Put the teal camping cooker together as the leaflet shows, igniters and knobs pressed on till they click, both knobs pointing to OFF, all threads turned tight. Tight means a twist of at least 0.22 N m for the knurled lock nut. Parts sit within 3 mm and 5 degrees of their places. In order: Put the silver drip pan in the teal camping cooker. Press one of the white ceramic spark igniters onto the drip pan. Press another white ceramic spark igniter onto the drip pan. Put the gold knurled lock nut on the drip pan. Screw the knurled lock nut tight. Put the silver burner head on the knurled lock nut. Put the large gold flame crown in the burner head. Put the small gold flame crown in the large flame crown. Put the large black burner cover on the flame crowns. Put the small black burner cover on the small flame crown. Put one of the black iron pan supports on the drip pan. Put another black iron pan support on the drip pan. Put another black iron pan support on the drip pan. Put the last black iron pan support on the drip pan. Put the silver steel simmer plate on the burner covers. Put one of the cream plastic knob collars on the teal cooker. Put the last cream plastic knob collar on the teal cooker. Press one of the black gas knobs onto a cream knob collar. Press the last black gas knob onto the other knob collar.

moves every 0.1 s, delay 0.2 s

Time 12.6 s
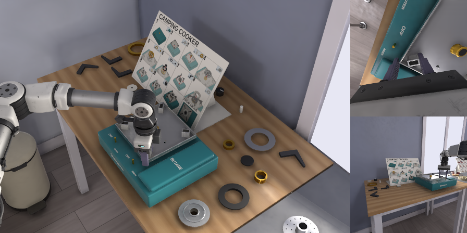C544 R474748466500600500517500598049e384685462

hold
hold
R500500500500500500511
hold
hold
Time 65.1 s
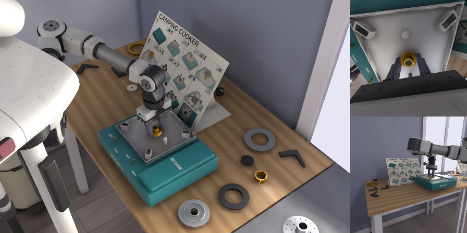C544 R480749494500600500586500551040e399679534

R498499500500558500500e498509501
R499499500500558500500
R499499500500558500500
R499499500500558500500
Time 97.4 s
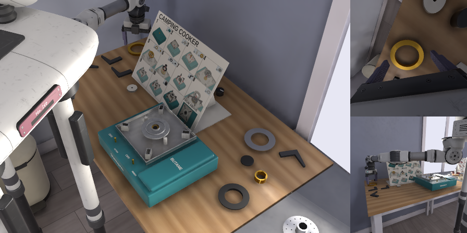C544 R455761643500600500598500481110e408696566

R498507501
R496514501500499500500
R496516501
R498512500
R500506500
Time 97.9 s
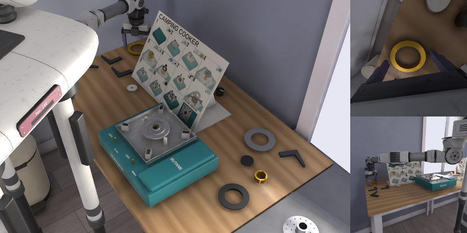C544 R454765643500600500598500482110e408698566

hold
R500501500500500500460
R500501500500500500460
R500501500500500500460
hold
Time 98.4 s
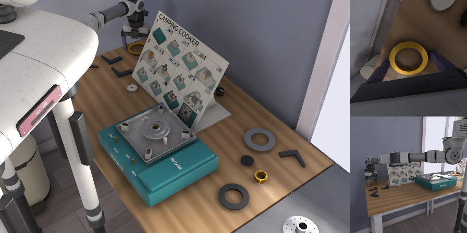C544 R453767643500600500598500482110e408699566

R499500500500500500460
R499501500500500501490
R500501500500500501490
R500501500500500500490
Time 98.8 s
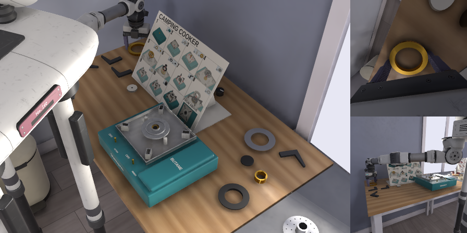C544 R453767643501600500598499482093e408699566

hold
hold
hold
hold
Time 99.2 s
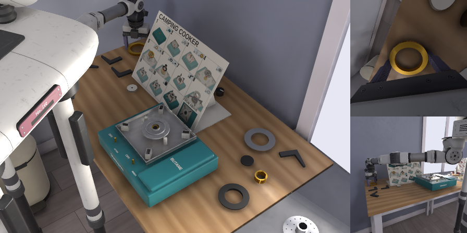C544 R453767643501600500598499482093e407699566

R500489500
R500477500
R499464500
R498459495
R493460481
R486467466
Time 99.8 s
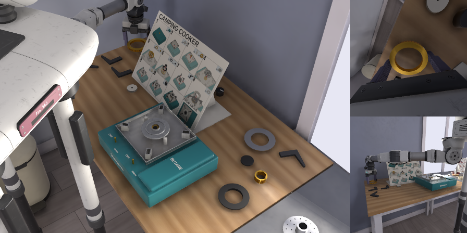C544 R453757643500600500598500482093e405693566

R480477455
R479486449
R481492447
R482494446
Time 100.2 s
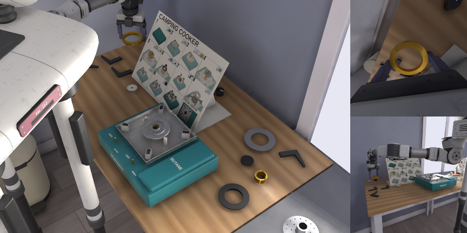C544 R448746631500600501598500482093e388687564

R485495445
R489495444
R494494443
R498494443
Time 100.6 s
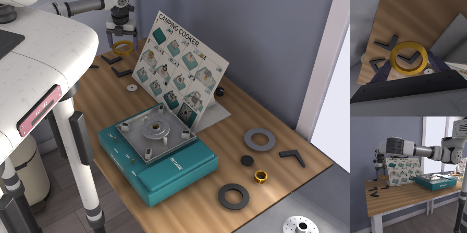C544 R441743605500600501598500482093e364682554

R502495443
R507495444
R512494444
R517494445
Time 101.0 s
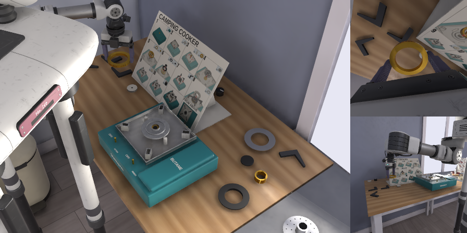C544 R441741582500600500598500482093e357679549

R521495446
R524495448
R527495449
R530494451
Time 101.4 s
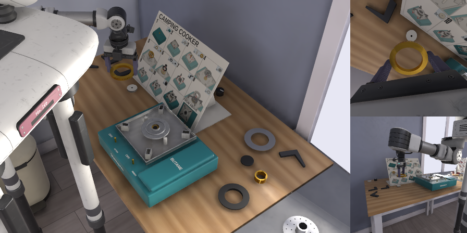C544 R447739562499600500598501482093e358677550

R532495453
R534495454
R536495456
R538495458500501499500
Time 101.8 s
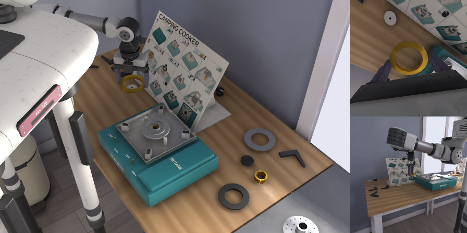C544 R461737540499600500598501482093e376672558

R537496461
R535496465
R529496472
R522497479
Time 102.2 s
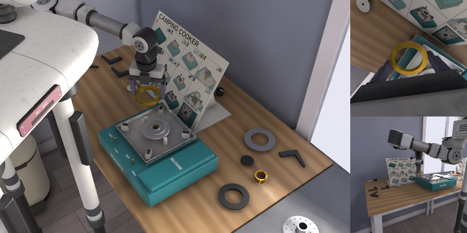C544 R476736523499600500598501481093e399668562

R512499488
hold
R500499500
hold
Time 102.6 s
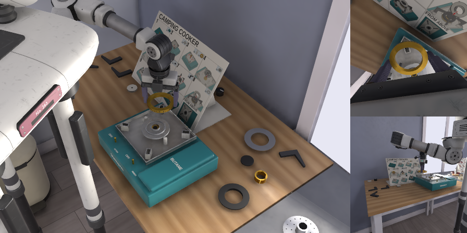C544 R484735516500600500598501481093e408667562

hold
hold
B495499500
B483497500
B467494500
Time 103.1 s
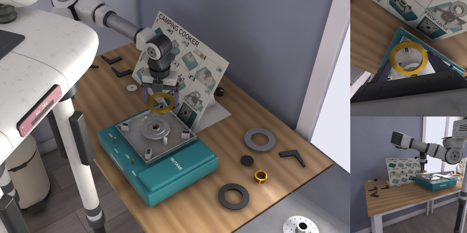C544 R484735516500600500598500481093e408667562

B456491500
B454491501
B463492501
B479496500
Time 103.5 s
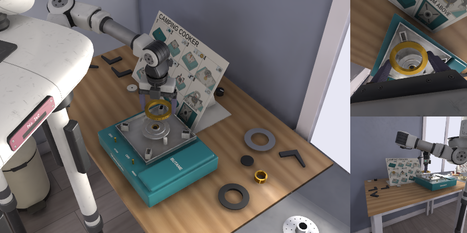C544 R481735502500600500598500481093e404667546

hold
hold
hold
hold
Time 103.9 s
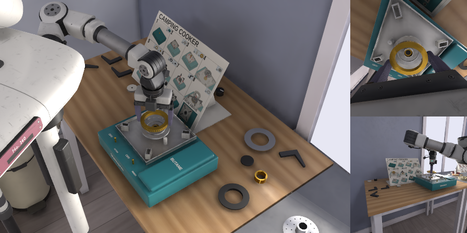C544 R480735494500600500598500481093e403667541

hold
hold
hold
R500501500
R500504500
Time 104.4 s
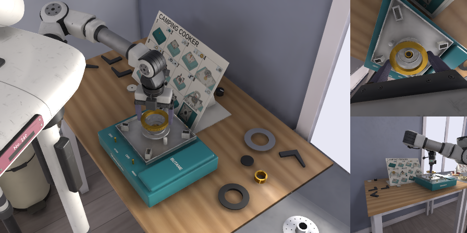C544 R480735494500600500598500481093e403667541

R500507499
R500509499
R500510500
R499511500
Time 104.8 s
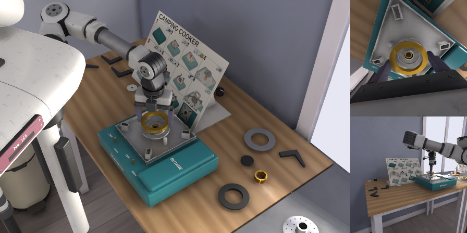C544 R480737494500600500598500481093e404668541

R500511500
R500509500
R500505500
hold
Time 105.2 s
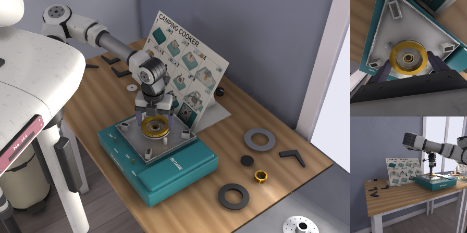C544 R480743494500600500598500481093e405671542

R500500500
hold
hold
hold
R500501500500500500512
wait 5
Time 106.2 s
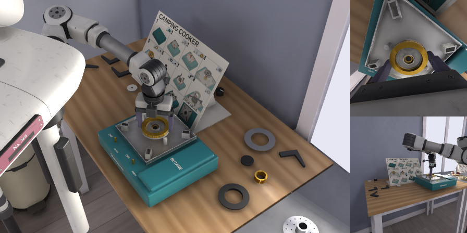C544 R480743494500600500598500481099e405671542

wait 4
R500499501
hold
hold
hold
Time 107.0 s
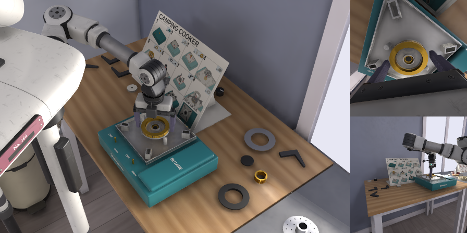C544 R480743494500600500598500481105e404671542

R500490500
R503480499
R518481493
R535489486500500500460
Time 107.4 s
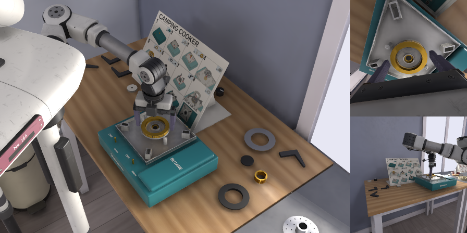C544 R480739494500600500598500481105e404669541

R546496481500500500460
R549499479500500500460
R550499479500500500460
R550500479
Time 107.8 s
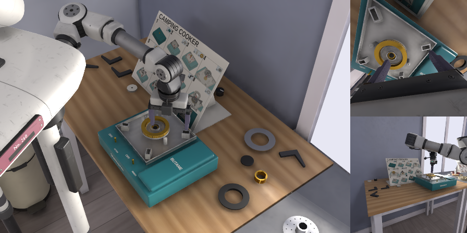C544 R494736489499600500598500481095e418668540

R551501479
R551501479
R551500479
R550500479
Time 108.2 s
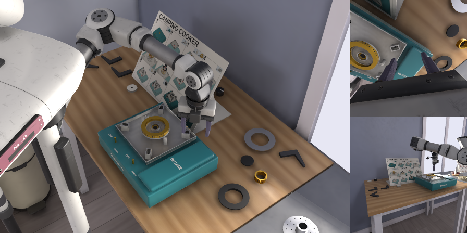C544 R518736479499600500598501481065e445670530

R550501480
R551501480
R551502479
R550505480
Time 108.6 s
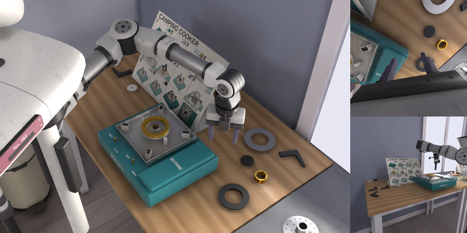C544 R539736471499600499598501481063e463673518

R547512481501500499500
R543521483
R533527487
R522530492
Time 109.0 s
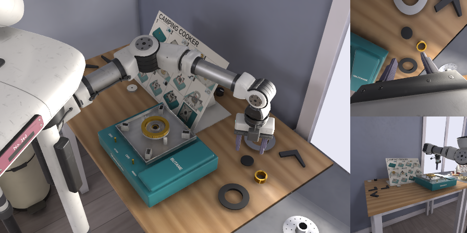C544 R559740463499600500598501481063e478678502

R514532495
R509532497
R505530498
R502524499
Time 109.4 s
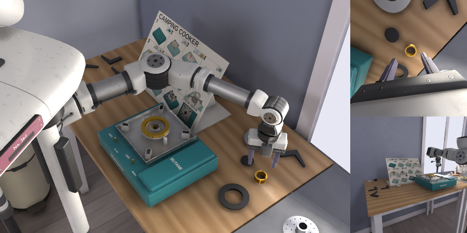C544 R566751461499600500598501481063e483684496

R501514500
hold
hold
hold
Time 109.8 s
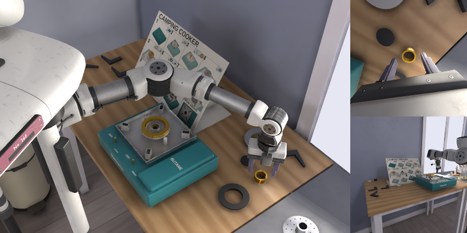C544 R567760460500600500598500481063e484690494

R500505500
R500511500
R500514500
R501512500
R500507500
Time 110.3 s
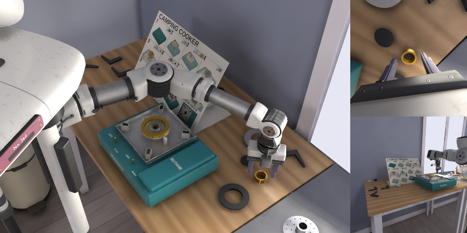C544 R567762460500600500598500481063e484691494

hold
hold
hold
R500500500500500499460
R500500500500500499460
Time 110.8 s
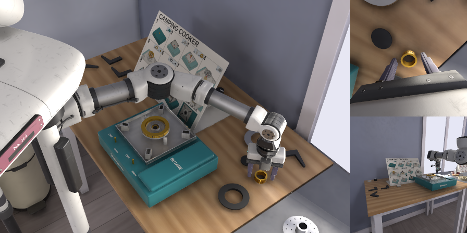C544 R567765460500600500598500481063e484693494

R500500500500500500460
hold
hold
R500500500500500500460
